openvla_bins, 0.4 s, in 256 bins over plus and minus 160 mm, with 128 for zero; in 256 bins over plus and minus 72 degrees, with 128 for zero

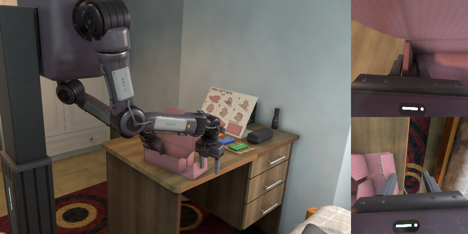R 142 213 1266, 5 90 43, 80 22 -56, 60. L -88 163 1470, 22 58 79, 77 39 -51, 29. Base. Camera 610, 4 -96 -29

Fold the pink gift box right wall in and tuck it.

129 129 129 128 128 128 140 129 129 129 128 128 128 68 128 128 128
